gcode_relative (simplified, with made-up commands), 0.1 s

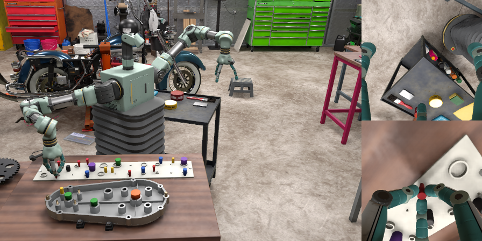R 84 -598 1034, 0 0 -100, -79 62 0, 13, tips 0 -14 147, 12 7 147, -14 8 146. L 413 435 1300, 0 0 -100, 0 -100 0, 142, tips 0 82 147, 71 -41 147, -71 -41 147. Base. Camera 1284 -1331 1909, -50 75 -42, 83 56 1

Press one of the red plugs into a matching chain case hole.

T1 G91 G1 X0.1 Y-0.3 Z0.6 A0.0 B0.0 C0.0 S0.0
T1 M100 (thumb) 0.0 -1.8 0.1
T1 M100 (index) 1.4 0.4 0.3
T1 M100 (middle) 1.1 -1.1 0.1
